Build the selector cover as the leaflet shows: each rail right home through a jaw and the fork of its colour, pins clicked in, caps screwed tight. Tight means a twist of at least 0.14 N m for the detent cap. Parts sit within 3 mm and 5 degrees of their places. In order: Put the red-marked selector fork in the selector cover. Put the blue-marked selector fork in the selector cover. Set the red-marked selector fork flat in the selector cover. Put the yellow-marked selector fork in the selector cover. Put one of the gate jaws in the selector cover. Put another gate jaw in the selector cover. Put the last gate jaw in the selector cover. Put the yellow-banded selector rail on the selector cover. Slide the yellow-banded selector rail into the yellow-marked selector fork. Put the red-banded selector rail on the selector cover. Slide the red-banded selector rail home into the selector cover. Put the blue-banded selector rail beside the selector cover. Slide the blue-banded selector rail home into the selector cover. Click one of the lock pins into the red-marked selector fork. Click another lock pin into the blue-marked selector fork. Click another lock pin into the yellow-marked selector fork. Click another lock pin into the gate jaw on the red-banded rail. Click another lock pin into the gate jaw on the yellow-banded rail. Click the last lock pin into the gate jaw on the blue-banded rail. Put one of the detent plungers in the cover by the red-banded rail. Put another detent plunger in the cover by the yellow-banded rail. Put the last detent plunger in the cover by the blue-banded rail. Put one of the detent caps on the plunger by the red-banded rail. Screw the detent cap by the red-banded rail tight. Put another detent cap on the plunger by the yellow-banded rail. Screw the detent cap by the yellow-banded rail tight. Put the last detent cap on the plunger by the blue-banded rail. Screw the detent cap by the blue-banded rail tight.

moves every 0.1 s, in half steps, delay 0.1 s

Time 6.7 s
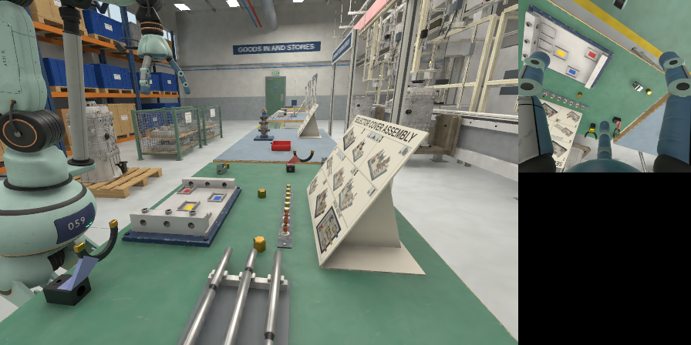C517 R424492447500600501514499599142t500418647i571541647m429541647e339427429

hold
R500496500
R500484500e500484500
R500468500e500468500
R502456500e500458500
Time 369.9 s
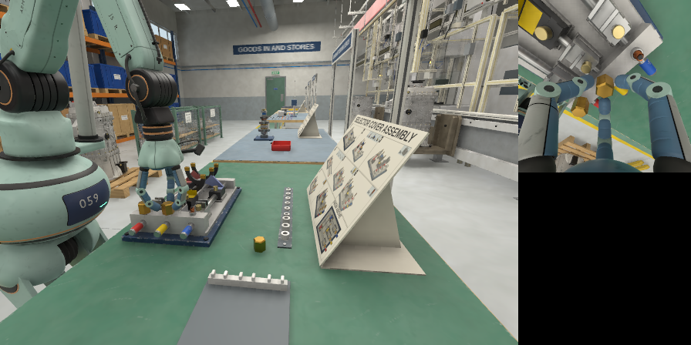C517 R447557380500600500529500404032t500476646i521512646m479512647e411417393

R500500498500396500500
R500498500500396500500
R500498500500394500500
R500500500500396500500
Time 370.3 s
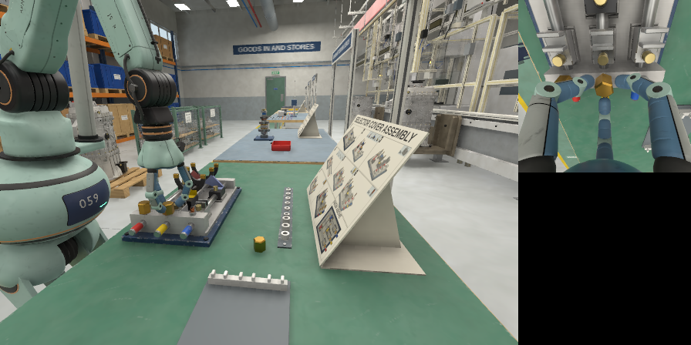C517 R447557380500600500588500452032t500476646i521512646m479512647e411417393

R500500500500396500500
R500500500500394500500
R500500500500396500500
R500500500498396502500
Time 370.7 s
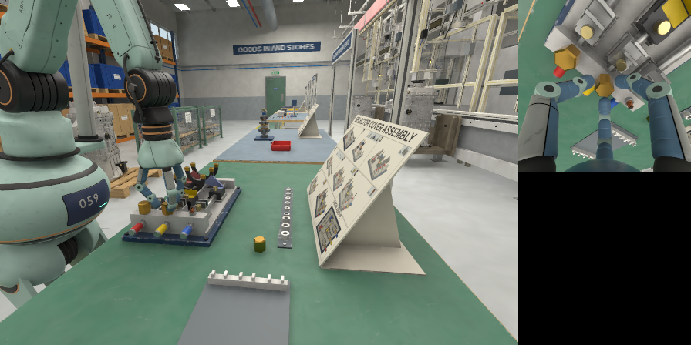C517 R447557380500600500596499528032t500476646i521512646m479512647e411417393

R500500500498394500500
R502500500500394500500
R500500500500398502500
R500500500500396502500
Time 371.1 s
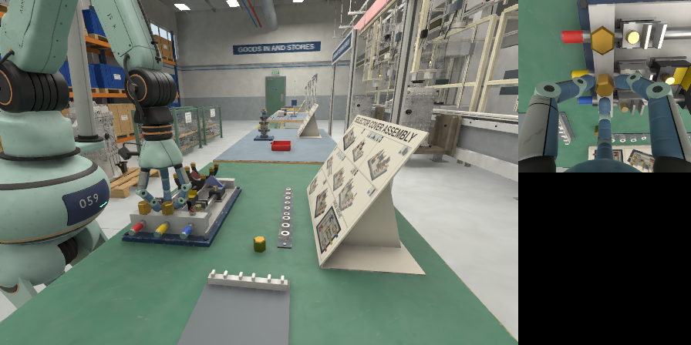C517 R447557380500600500549500587032t500476646i521512646m479512647e411417393

R500500500500394500500
R500500500500398500500
R500500500500412500500
R500500500500432500500
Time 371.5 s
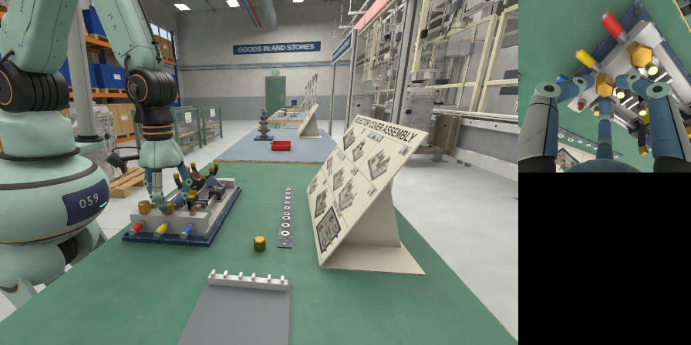C517 R447557380500600500474500597032t500476646i521512646m479512647e411417393

R500500500500462500500
R500498500500486500500
hold
R500500500
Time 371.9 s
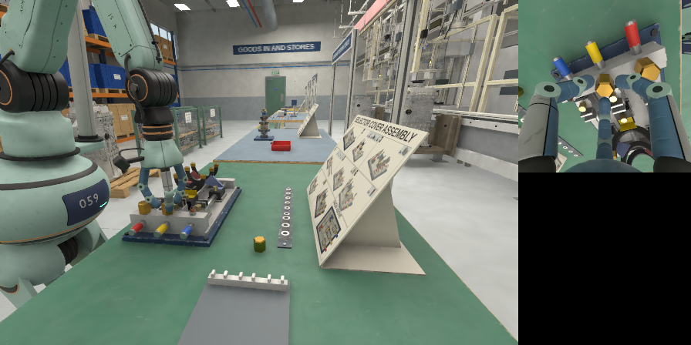C517 R447557380500600500451500587032t500476646i521512646m479512647e411417393

hold
hold
R500502500
hold
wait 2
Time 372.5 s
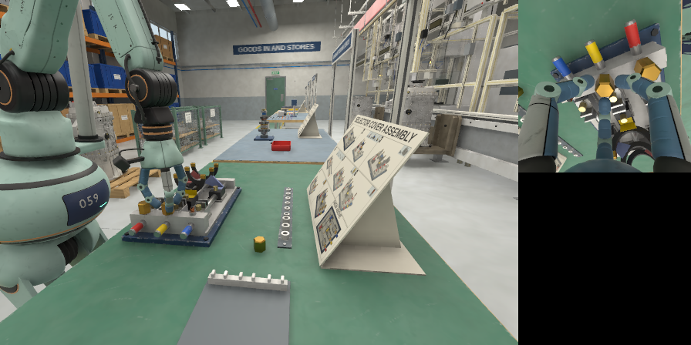C517 R447557380500600500452500588032t500476646i521512646m479512647e411417393

R500500500500508500500t500505500i496497500m504497500
R500500500500516500500
R500500500500526500500t500505500i496497500m504497500
R500500500500538500500t500505500i496498500m505498500
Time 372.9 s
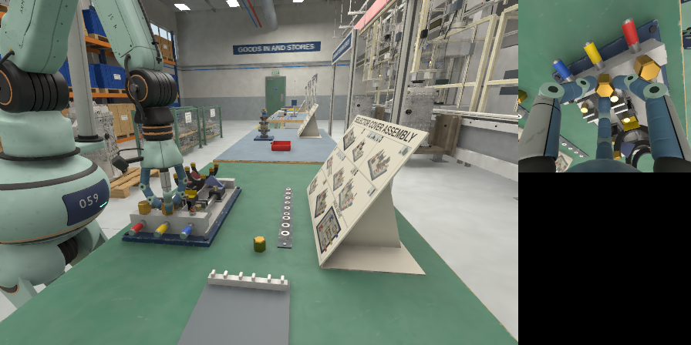C517 R447557380500600500462500593024t500481647i518510647m483510647e411417393

R500500500500562500500t500500501i498499500m505498500
R500500500500586500500t500504498i494497497m505497497
R500502500500598500500t500513493i483491490m516490490
R500502500500600500500t500522488i473486482m525485482
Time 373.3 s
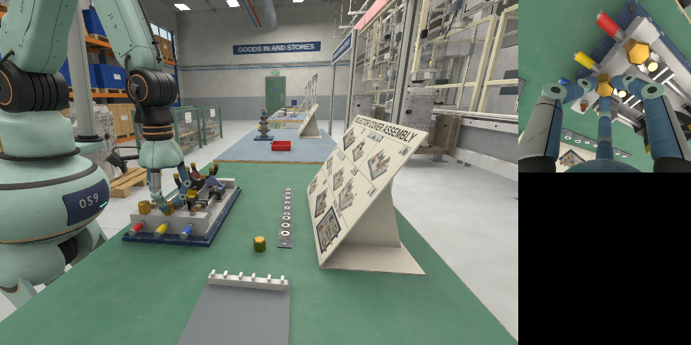C517 R447557380500600500519500598020t500482646i516508646m485509646e411417393

R500500500500600500500t500524486i471484479m528483479
R500498500500602500500
R500498500500600500500i472485480
R500498500500598498500
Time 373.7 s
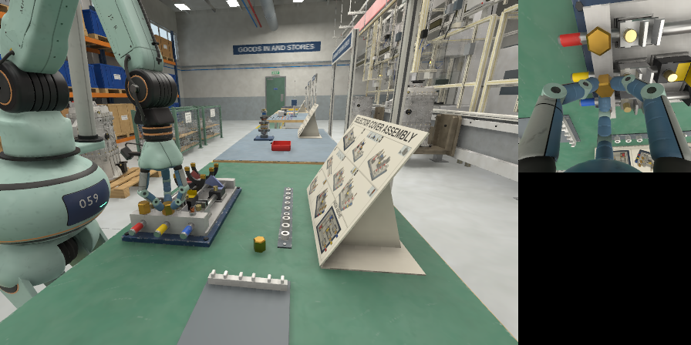C517 R447557380500600500581500559018t500483646i515508646m485508646e412417393

R500498502500600498500
R502498502500600500500
R502498500500598500500
R502498500500600500500
